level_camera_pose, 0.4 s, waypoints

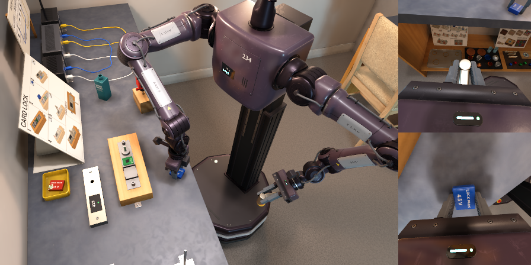R -29 1052 677, 0 100 0, 39 0 92, 42. L 295 1037 562, -79 57 -21, -25 0 97, 23. Base. Camera 1066, 4 77 64, 100 -5 0
R493763419500600500539500592042 L574759391421557479475500597023 B500500500

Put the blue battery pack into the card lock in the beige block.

R491754419500600500529500596032 L574759391421557479475500597000
